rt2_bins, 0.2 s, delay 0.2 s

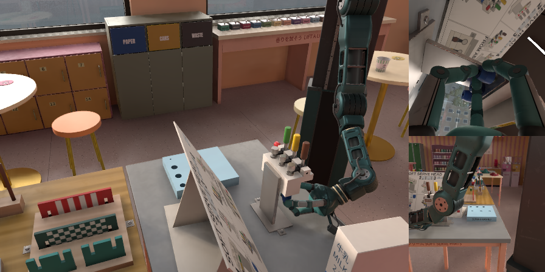R 551 -94 95, 52 -85 10, -5 9 99, 13, tips 0 -7 147, 16 9 152, -16 9 152. Base. Camera 1307 -59 750, -80 -31 -52, -36 93 0

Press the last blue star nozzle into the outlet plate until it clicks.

0 128 128 129 128 128 128 255 128 128 128 128 128 128 128 128 128 128 128 128
